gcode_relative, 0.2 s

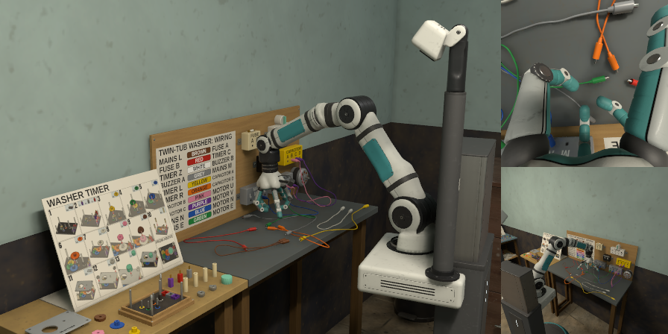R 607 -209 54, -7 -2 -100, 95 31 -7, 39, tips 0 -27 132, 113 -36 129, 17 22 132, -16 23 132, -113 -37 129. Base. Camera -268 1811 721, 42 -88 -22, -90 -43 0

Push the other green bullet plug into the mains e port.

G91 G1 X-12.3 Y4.9 Z1.5 A-0.1 B0.2 C10.7 S39.1
